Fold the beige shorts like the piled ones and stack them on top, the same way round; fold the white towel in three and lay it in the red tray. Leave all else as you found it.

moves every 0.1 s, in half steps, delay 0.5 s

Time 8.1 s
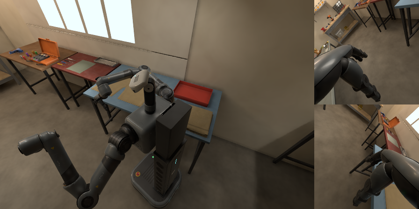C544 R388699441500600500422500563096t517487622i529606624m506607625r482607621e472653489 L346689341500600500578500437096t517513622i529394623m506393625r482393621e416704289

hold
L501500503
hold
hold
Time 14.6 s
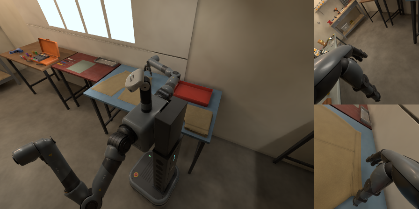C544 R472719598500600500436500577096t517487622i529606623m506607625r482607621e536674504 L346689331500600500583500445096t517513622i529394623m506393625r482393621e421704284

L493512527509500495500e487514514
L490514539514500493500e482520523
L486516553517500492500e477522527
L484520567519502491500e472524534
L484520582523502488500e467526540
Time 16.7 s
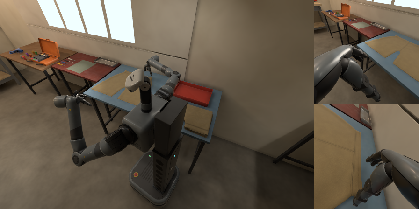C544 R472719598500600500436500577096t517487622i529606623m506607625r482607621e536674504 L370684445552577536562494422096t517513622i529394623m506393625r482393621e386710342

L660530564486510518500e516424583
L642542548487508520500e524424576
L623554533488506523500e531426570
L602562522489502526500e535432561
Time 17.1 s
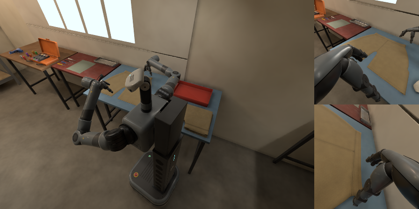C544 R472719598500600500436500577096t517487622i529606623m506607625r482607621e536674504 L407680474556580520549488414096t517513622i529394623m506393625r482393621e381696367

L581566515492500529500e536430553
L559566510494498528500e536436544
Re500504500 L539564506495496526500e535442535
L524556504498496525500e539446532
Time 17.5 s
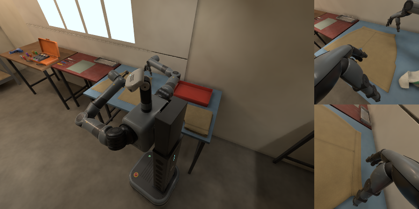C544 R472719599500600500436500577096t517487622i529606623m506607625r482607621e536674504 L440688487544589506545484412096t517513622i529394623m506393625r482393621e385678386

L510550502499496523500e536460527
L503538503499498522500e531464520
L497534501501498518500e526472516
L494526499501496513500e521478511
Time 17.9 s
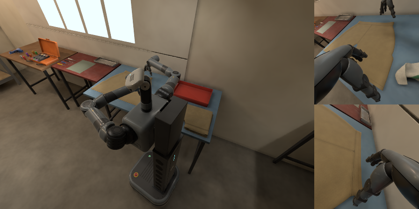C544 R472718599500600500436500577096t517487622i529606623m506607625r482607621e536673504 L455703490524597500548488413096t517513622i529394623m506393625r482393621e393664398

L494518499501498509500e518484510
L497510501501500507500e509490504
Le504496502
hold
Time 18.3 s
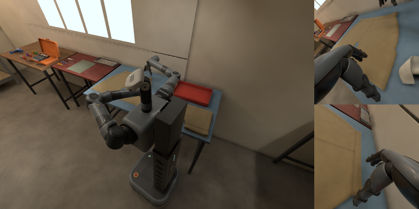C544 R472719598500600500436500577096t517487622i529606623m506607625r482607621e535674504 L456714491507600499552496415096t517513622i529394623m506393625r482393621e401654404

L498498499
hold
Rt500501500i500499500m500499500r500499500 Lt500499500i500501500m500501500r500501500
R502506501t500506502i499494501m500493500r501493500 L500506500t500494502i499506501m500507500r501507500
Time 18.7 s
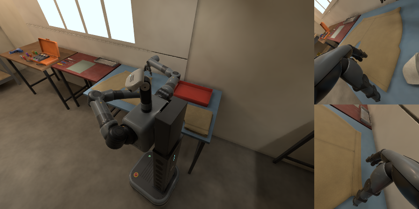C544 R472719598500600500436500577096t517487622i529606623m506607625r482607621e535674504 L454718491500600500554500416096t517513622i529394623m506393625r482393621e404650406

R502514501t500511502i499489501m500488500r501488500 L502516501t500489502i499511501m500512500r501512500
R504526502t500514501i499485501m500488500r501488500 L502528501t500486501i499515501m500512500r501512500
R505536504t500513500i499487500m500488500r501488500 L502538501t500487500i499513500m500512500r501512500
R503540503t500510499i499488500m500488500r501488500 L502542501498498499500t500490499i499512500m500512500r501512500
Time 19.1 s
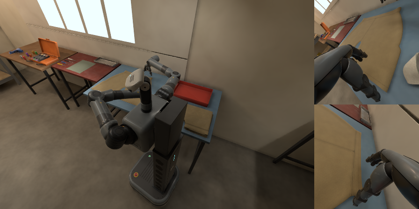C544 R472719598500600500436500577096t517487622i529606623m506607625r482607621e535674504 L454717491500600500554500416096t517513622i529394623m506393625r482393621e404650405

R503540503t500510500i499489500m500488500r501488500 L502542501t500490500i499511500m500512500r501512500
R506540502i500495500m500489500r501490500 L502544501i500505500m500511500r501510500e508516508
R506538502t500506500i500495500m500495500r500495500 L502544501t500494500i500505500m500505500r500505500
R506534502t500504500m500496500r500497500 L500536500t500496500m500504500r500503500
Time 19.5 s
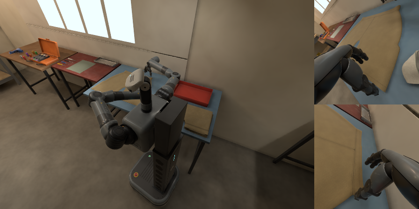C544 R473723599500600500436500577077t517500624i528592625m506595625r483595621e535676504 L454722491500600500553500415077t517500624i528408625m506405625r483405621e404651406

R503526503t500503500 L503528499t500497500
R501514503t500502500i500498500 L500514500t500498500i500502500
Rt499500500i500499500 L498504499t500501500i500501500
Rt500501500i500501500 Lt500499500
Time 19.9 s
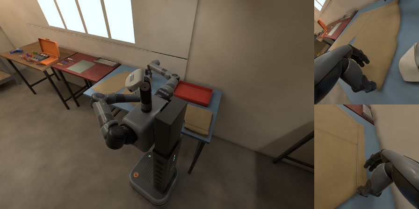C544 R474732600500600500436500577054t517511624i527581625m506581625r484581621e534680504 L455731491500600499554499416054t517489624i527419625m506419625r484419621e406656408

Ri500501500
Rt500501500i500500499 L500500500
R501502498i500499500 L500502500
R501504498 L500504500
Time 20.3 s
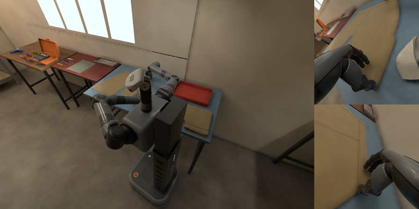C544 R475737601500600500436500577048t517514624i526578625m506579625r485579621e533683504 L455737491500600499554499416048t517486624i526422625m506422625r485421621e407659409

R498504499 L500506500
R498506499 L500506500
R500506500 L500506500
R500506500 L501506498
R500504500 L501506498
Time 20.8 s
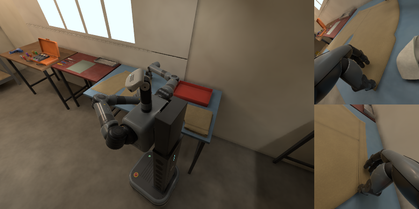C544 R475737600500600500436500577047t517515624i526578624m506578625r485579621e533683504 L455737491500600499554499416047t517485624i526422625m506422625r485421621e407659409

R500504500 L501506498
R500506500 L500506500
R500506500 L500508500
Ri500501500 L500508500
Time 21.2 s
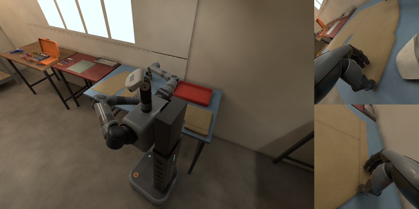C544 R475738600500600500436500577047t517515624i526578625m506578625r485579621e533684504 L455738491500600499554499416047t517485624i526422625m506422625r485421621e407660409

R500508500 L500506500
L500506500
Rt500501500m500501500
hold
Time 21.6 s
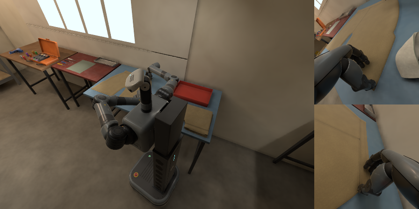C544 R475739600500600500436500577047t517515624i526578625m506578625r485579621e533684504 L455740491500600500554500416047t517485624i526422625m506422625r485421621e407661409

hold
Rt500504500i500497500m500496500r500496500 Lt500496500i500504500m500504500r500504500
Rt500505500i500495500r500495500 Lt500495500i500505500m500505500r500505500
R500508500m500495500r500495500 L499506502r500505500
R499508502t500505500i500495500m500495500r500495500 L498506504500500500500t500496500i500505500m500505500r500505500
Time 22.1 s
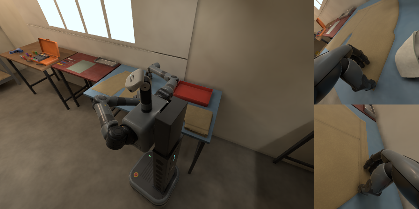C544 R475739600500600501436499577047t517515624i526578625m506578624r485579621e533684504 L455740491500600500554500416047t517485624i526422625m506422624r485421621e407662409

R497510503i500495500m500495500r500495500 L498506504t500496500i499506500m500505500r500505500
R496510505500500500500t500505500i500495500m500495500r500495500 L496508505500500500500t500496500m500505500r500505500
R498510506t500505500i500495500m500495500r500495500 L496508505t500496500i499506500m500505500r500505500
R498510506500500500500t499506500i500495500m500495500r500495500 L496508505500500500500t500495500i499506500m500505500r500505500
R497510507t499506499i500495500m500495500r500495500 L495508507t500495500i499506500m500505500r500505500
R497510507502500501500t499507499i499495500m500495500r500495500 L495508507499500502500t500495500i499507500m500505500r500505500
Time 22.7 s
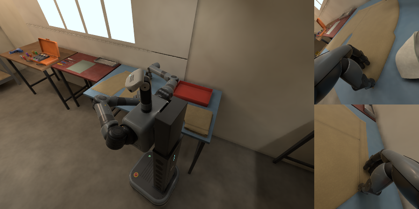C544 R474739601499600501436499577040t517517624i526574625m506574624r485574621e532684504 L455740492500600501554501416039t517481624i526425625m506426624r485426621e407662409

R497510507t499502499i499494500m500495500r500494500 L496508505t500495500i499507500m500505500r500505500
Ri499495500m500495500r500495500 Lt500495500i499508499m500505500r500505500
Ri499494500m500495500r500494500 Lt500494500i499509499m500505500r500505500
Ri499494500m500495500r501494500 Lt500494500i500504499m500506500r500505500
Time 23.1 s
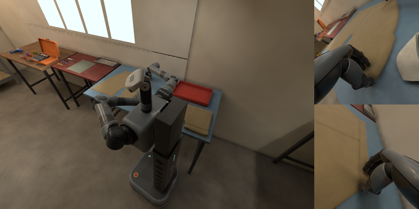C544 R473739601499600501436499577033t518519624i526569625m506568625r486567621e531685505 L454740493500600502554502416030t517478624i526431625m506431625r486433621e407662409

Ri499493500m500494500r501494500 Lt500494500m500506500r500506500
Ri499493499m500494500r501494500 Lt500494500m500506500r500506500
Ri499492499m500494500r501494500 Lt500494499m500504499r501506500
Ri499493499m500494499r501494500 Lt500493499m500501499r501506500
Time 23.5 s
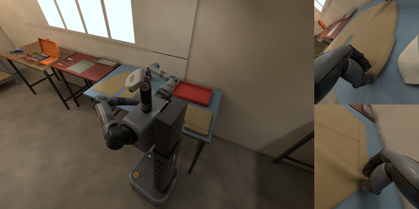C544 R472739602498600502436498577027t518520624i525563625m506563625r486561621e530685505 L454740494499600502554503416020t517473624i525436626m506436625r486439621e407662409

Ri499494499m500494499 Lt500493499r501506499
Ri500494499m500494500
Rt499505500i500498500m500499500 Lt500494500
Rt500517497i499493497m500497498 Lt500494500
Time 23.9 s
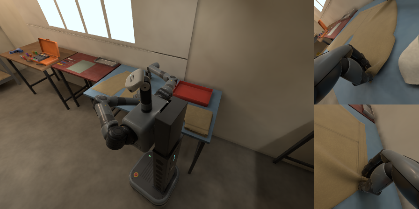C544 R472739603498600502436497577021t518520624i524557625m506557625r487554621e530685505 L453740494499600502554503416010t517467624i525439625m506441625r487445621e407662409

Rt501529493i499487494m500494496 Lt501492497i500505498m500503499r500496500
Rt502535489i499483492m500491496 Lt502480492i499513496m500508498r500498500
Rm500492496 Lt504470485i498519493m500511496
Rt503531489m500492497 Lt504470485
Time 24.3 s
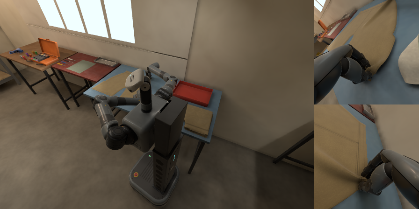C544 R472739602498600502436497577014t518520623i524550625m506550625r487548621e530685505 L453740494499600502554503416005t517462624i525439625m506441625r487450621e408662410

Rt503531489 Lm500510495
Rt503531488 L500506500r500501499
R501504503t503532488m500492496 L498498499
R501500503 L497488501
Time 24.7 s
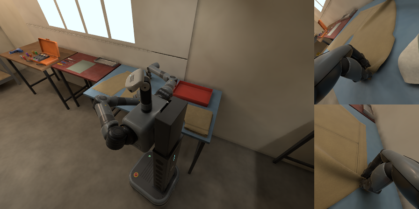C544 R473739602498600502436498577002t517527623i523544623m506547623r487548621e530685505 L453740494499600502554503416002t517459624i525440624m506441625r487448621e408662410

R498492504499500497500 L495476502496500498500m500510496
R497484503497500497500i499484492 L492466503
R497480503 L492462503499500497500
R494478504 L490464502
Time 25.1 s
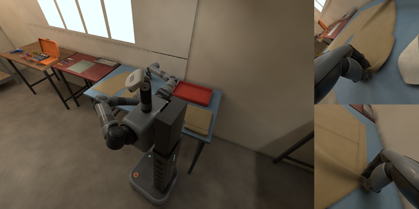C544 R473739602499600502436498577001t518529623i523546623m506546624r487548621e530685505 L454740494499600502554502416000t517459624i525441625m506442625r487447621e408662410

R494480504t503532488 L489464504498500499500
R494480504 L489464506e496474494
R494480504 L486464507e496476494
R494482504 L485466504
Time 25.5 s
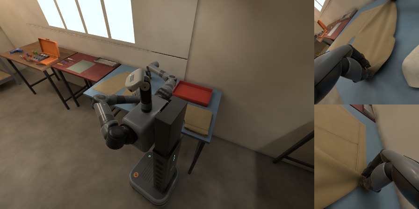C544 R472737603500600500436500577001t518530623i523547624m506546624r487548621e529685505 L452735495500600500554500416000t517459624i525441625m506443625r487447621e406660409

R495484502 L488474503
R495488502 L492482503
L496492500
R500500500498500499500
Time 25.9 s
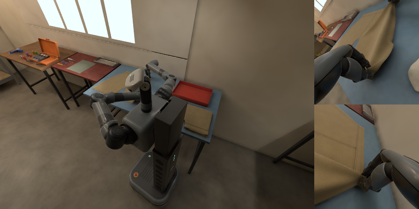C544 R471732604500600500436500577000t518530624i524548624m506547624r487548621e527683506 L450726496500600500554500416000t517459624i525441625m506443625r487447621e405656407

hold
hold
hold
hold
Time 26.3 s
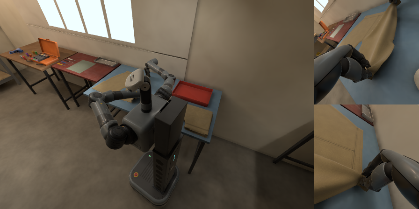C544 R469730604500600500436500577000t518531624i524548624m506547624r487548621e526682507 L448722497500600500554500416000t517459624i525441625m506443625r487447621e404653406

hold
R496492500 L497488501
R493484501502500501500 L491474505
R488476502 L483462510
R483470504t503531487 L476454511
R480470507 L470452513
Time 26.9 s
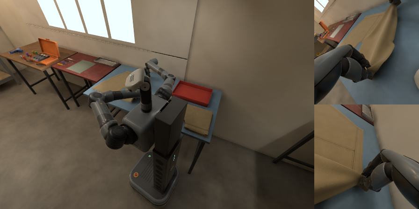C544 R469730604500600499436501577000t518530624i524548624m506547624r487548621e525682507 L448722497500600500554499416000t517459624i525441625m506443625r487447621e404653406

R480474507 L467456516501500503500
R479476508 L464458517e497480492
R479478508 L462460518500500500500e498484495
R476480509 L459464519e498488495
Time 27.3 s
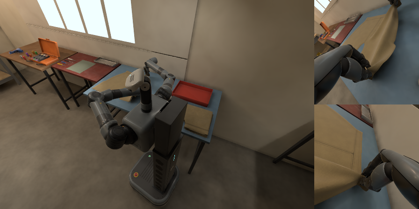C544 R468726605500600500436500577000t518530624i524548624m506547624r487548621e525682507 L445715498501600500554499416000t517459624i525441625m506443625r487447621e403652405

R474480510503500499500 L459466519
R474482510 L457468519
R476482511 L455472520
R474484510 L454474521
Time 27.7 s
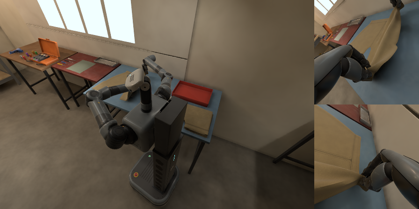C544 R463721606500600500436500577000t518530624i524548624m506547624r487548621e519680509 L438706502500600500554500416000t517459624i525441625m506443625r487447621e402648404

R473486512 L454476521
R472488514 L452478521
R471490511500498500500 L452480521
R472498505498498499500e427456492 L462484516e507498503
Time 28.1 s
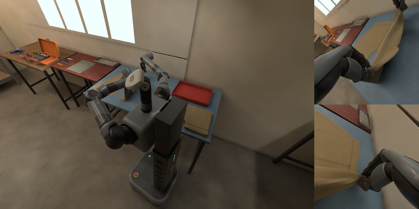C544 R458717609500600501437500577000t518531624i524548624m506547624r487548621e512679510 L428699506500600500554500416000t517459624i525441625m506443625r487447621e401646402

R482492505501500498500 L473490512e507494503
R499484508504502500500e464468493 L487494505e506498502
R503492503e485482496 Le501500503
Re498492499
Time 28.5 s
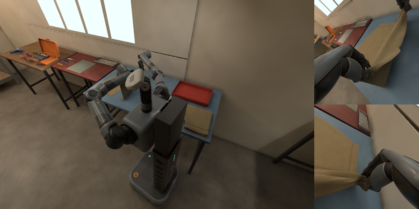C544 R452714612500600500436500577000t518531624i524548624m506547624r487548621e500675510 L418693511500600500554500416000t517459624i525441625m506443625r487447621e402646403

hold
L498500499
hold
hold
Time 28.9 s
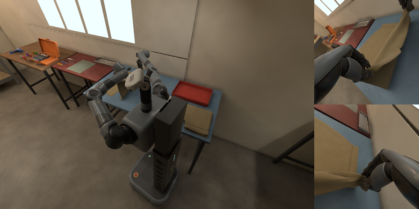C544 R449713613500600501436500577000t517531624i524548624m506547624r487548621e487667509 L413691514500600500554500416000t517459624i525441625m506443625r487447621e403646404

hold
hold
hold
hold
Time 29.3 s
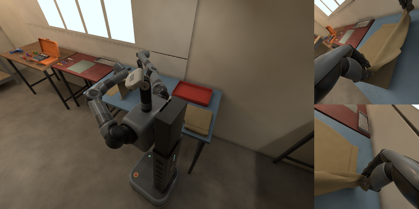C544 R449713613500600501436500577000t518531624i524548624m506547624r487548621e487667509 L413692514500600500554500416000t517459624i525441625m506443625r487447621e403646404

hold
hold
hold
hold
